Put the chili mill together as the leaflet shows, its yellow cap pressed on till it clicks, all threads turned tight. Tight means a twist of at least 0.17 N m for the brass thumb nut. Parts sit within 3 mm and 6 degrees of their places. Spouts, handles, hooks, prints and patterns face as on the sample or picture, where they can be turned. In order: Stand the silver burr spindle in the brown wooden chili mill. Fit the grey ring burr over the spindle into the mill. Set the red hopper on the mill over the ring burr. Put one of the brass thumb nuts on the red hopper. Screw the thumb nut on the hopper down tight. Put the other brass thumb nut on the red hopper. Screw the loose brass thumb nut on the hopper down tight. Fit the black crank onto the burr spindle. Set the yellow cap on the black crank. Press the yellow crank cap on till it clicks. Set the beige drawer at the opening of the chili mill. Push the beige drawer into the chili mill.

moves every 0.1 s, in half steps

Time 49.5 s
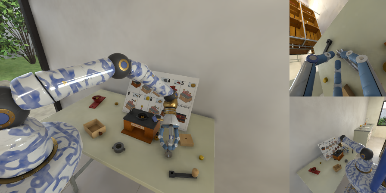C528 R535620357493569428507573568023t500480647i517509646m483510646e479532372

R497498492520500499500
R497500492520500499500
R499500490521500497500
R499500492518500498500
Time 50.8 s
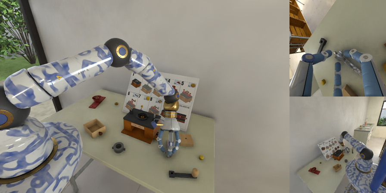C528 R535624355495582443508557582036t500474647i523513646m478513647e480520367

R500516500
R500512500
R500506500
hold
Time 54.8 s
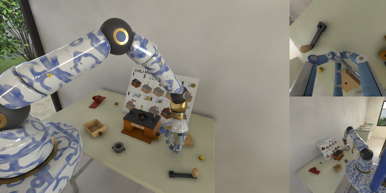C528 R544620356503597475490525596020t500484647i515509647m483511647e484506352

R540494503516468502500
R542496505512466502500
R541496507510466501500
R539496509508464503500
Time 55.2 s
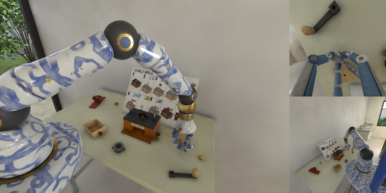C528 R553619357506599484465517592020t500484647i515509647m483511647e488508344

R537496509506464503500
R535498510504464501500
R532500514502464500500
R530500516500464500500
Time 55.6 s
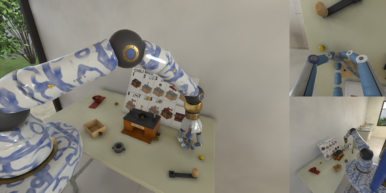C528 R561619360508599488441514579020t500484647i515509647m483511647e492512341

R532498516500464498500
R528498518500464498500
R528498518500462498500
R528500520500464500500
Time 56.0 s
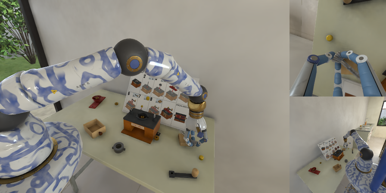C528 R568619364512599491421515560020t500484647i515509647m483511647e494518340

R528498520500464500500
R524500521502464500500
R521500523502464498500
R519500523500464498500
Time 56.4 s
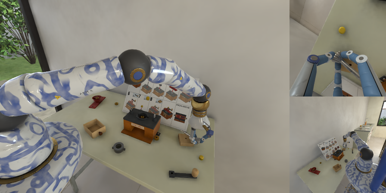C528 R573619369514599495408515536020t500484647i515509647m483511647e496524340

R519504525499464496500m514491492
R517508526499464494500
R515512524499468494500
R510514517499478494500
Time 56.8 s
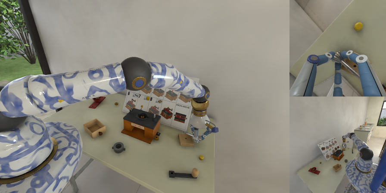C528 R577622374519598498403519512020t500484647i515509647m483511647e497529341

R504514513501486494500
R503508508
R502500502500498498500
R500498500
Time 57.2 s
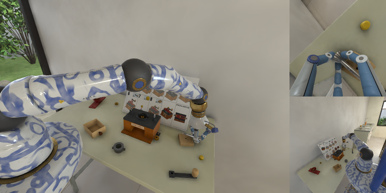C528 R577623375521598499403521508020t500484647i515509647m483511647e497530342

hold
hold
R498500498501502496500
R499502496501504494500
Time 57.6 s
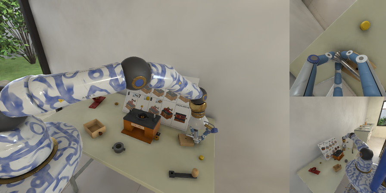C528 R577624375523597499403523509020t500484647i515509647m483511647e497529341

R499502496499504494500
R498504498499502494500t500507497i490495495m510493494
R498502500t500502499i497498498m504498498
Rt500499500i501500500m499500500
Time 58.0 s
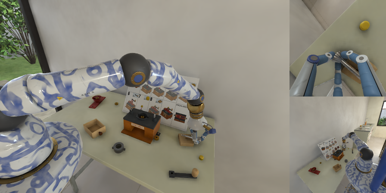C528 R577624375527596498404527510021t500483647i516509647m483511647e496527342

Ri501501500m499501500
Rt500498500i501501500m498501500
Rt500498500i502501500m498501500
Rt500494500i504502500m496502500
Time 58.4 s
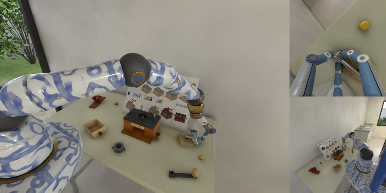C528 R577624375526596498404526510026t500481647i518510647m480512647e496527342

Ri503502500m498501500
Ri502501500m500500499
hold
Rm501499500
Rt500501499
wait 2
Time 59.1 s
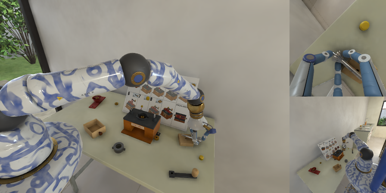C528 R577624375526596498404526510031t500477646i520512647m480512647e496527342

R500488502501500496500
R498478504499500490500
R488476502498500484500
R480480501499498480500t500502501i498498500m502498500
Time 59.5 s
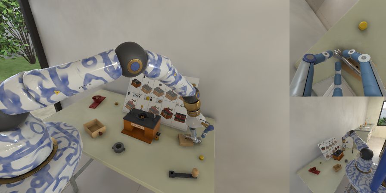C528 R576620375535594498407535510031t500477646i520512647m480512647e494520343

R476486501497498475500t500502499i496498498m504497498
R473492503497500473500t500506498i491495497m508495497
R473496503497500473500t500502499i498499499m502499499
R474498501497500475500t500504499i495497498m505497498
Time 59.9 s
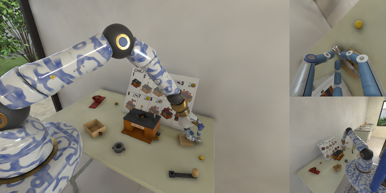C528 R571619376553585497416553508019t500481645i515508645m485508645e484509354

R474500501497500475500t500498502i503502502m497502502
R472504500497500473500
R471504502497500473500i504502502
R473504503497500473500t500499500
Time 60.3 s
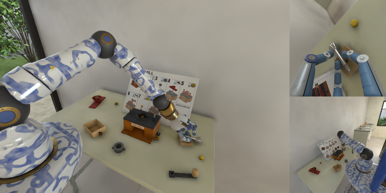C528 R565620376568573496427568507024t500480647i517510647m483510647e466515378

R478504501497500479500
R484504502496500483500
hold
R498502500
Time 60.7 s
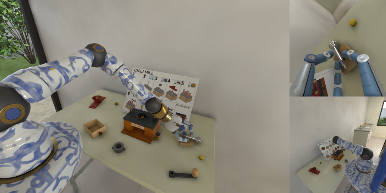C528 R562620376574567496434575506025t500479647i518510647m483510647e453527390

hold
hold
hold
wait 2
R500502500
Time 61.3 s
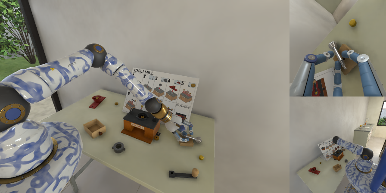C528 R562620376574567495434575505025t500479647i518510647m483510647e453527390

hold
hold
hold
R500504500
R500508500t500503500i497499500m503498500
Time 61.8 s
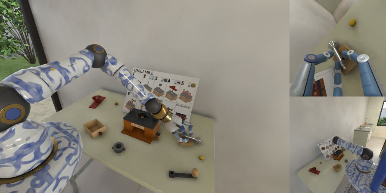C528 R562621376574567495434575505025t500479647i518510647m483510647e453528391

R500506500t500505500i495498500m504497500
R500504500t500505500
Rt500503499i495497498m505497498
R500502500t500501500i499499500m501500500
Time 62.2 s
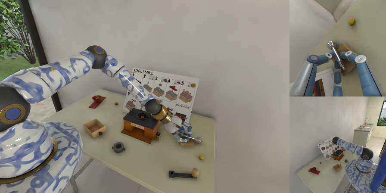C528 R562622376574567495434575505014t500485646i512508646m487507646e453529391

R500502500
R500504500
hold
Rt500505500i496498500m504498500
